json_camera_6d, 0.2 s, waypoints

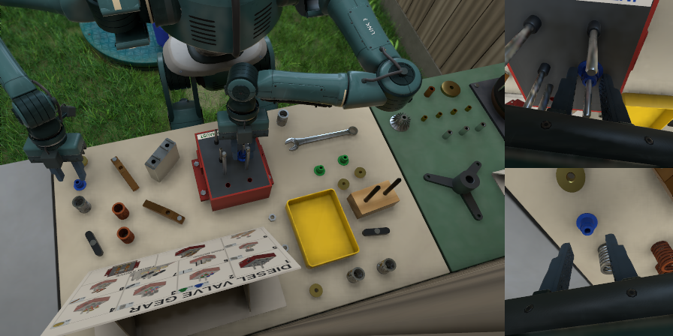R -439 17 877, -4 64 77, 100 -4 8, 41. L -23 -36 883, -2 65 76, 99 -8 9, 28. Base. Camera 881, 5 -43 -90
{"right": {"position": [-0.439, 0.017, 0.877], "rotation": [-0.081, -0.767, 0.637, 0.996, -0.038, 0.080], "gripper": 0.041}, "left": {"position": [-0.023, -0.036, 0.883], "rotation": [-0.122, -0.755, 0.644, 0.992, -0.081, 0.092], "gripper": 0.028}, "base": [0.000, 0.000, 0.000]}

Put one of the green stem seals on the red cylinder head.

{"right": {"position": [-0.439, 0.017, 0.877], "rotation": [-0.081, -0.767, 0.637, 0.996, -0.038, 0.080], "gripper": 0.041}, "left": {"position": [-0.022, -0.041, 0.872], "rotation": [-0.121, -0.756, 0.644, 0.993, -0.082, 0.090], "gripper": 0.034}, "base": [0.000, 0.000, 0.000]}
